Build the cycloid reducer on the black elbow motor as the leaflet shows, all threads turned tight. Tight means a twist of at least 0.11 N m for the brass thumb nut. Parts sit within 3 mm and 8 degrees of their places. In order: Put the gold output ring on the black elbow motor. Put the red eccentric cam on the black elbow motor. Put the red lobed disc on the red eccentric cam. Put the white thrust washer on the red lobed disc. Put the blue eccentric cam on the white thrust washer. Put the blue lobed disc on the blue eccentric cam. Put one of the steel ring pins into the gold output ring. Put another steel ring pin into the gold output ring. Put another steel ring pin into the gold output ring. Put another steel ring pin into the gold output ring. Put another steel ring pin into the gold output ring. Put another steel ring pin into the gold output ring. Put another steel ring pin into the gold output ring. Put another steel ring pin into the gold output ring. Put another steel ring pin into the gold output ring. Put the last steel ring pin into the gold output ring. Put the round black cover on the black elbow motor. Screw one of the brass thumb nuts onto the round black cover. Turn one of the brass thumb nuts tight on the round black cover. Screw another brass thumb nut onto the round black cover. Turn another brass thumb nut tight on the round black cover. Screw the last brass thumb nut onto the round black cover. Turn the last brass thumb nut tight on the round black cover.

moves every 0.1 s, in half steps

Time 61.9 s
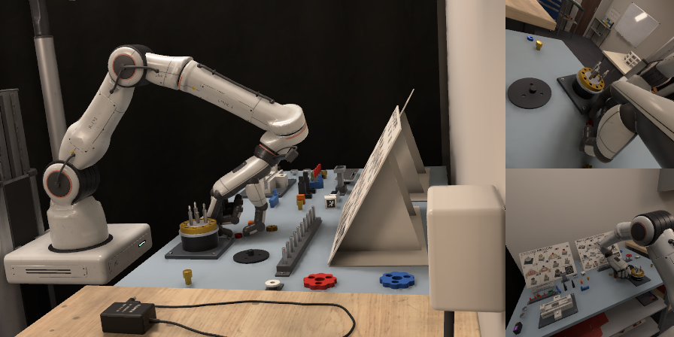C511 R482608588496600499401496485009t524545655i525589656m509561605r486557594l470556584e426503623

hold
hold
R499498502
hold
hold
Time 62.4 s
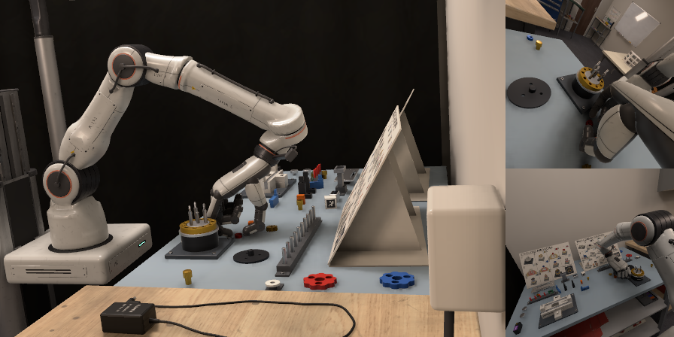C511 R482608588496600499401496485009t524545655i525589656m509561605r486557594l470556584e425503623

hold
Rt500505500i500495500
hold
hold
Rt500503500i500495500
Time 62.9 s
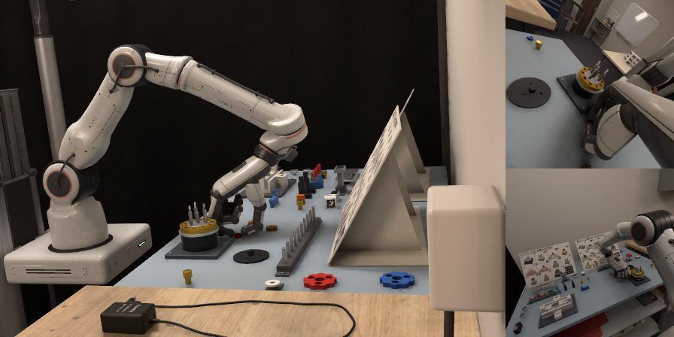C511 R482608588496600499401496485001t524550655i525584657m509561605r486557594l470556584e425503623

Ri501495500
Rt500502500i500498500
Rt501501498i501497498m499500499r500500499
Rt501504497i501495497m500500496r500500496l500500497
Rt501507496i501492495m500499495l501500496
